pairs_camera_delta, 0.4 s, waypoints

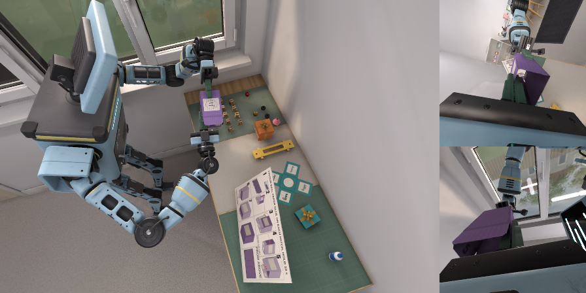R -72 -128 903, -13 -98 13, -99 11 -12, 1. L -42 -202 886, 12 98 -13, -13 15 98, 0. Base. Camera 1142, -6 -48 -87

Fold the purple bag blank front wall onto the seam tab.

R: position x=+0 y=+0 z=+1 rotation rx=-0.1 ry=-0.1 rz=-0.3 grip=-1 | L: position x=-6 y=+2 z=+12 rotation rx=-3.1 ry=-22.6 rz=+3.5 grip=-1
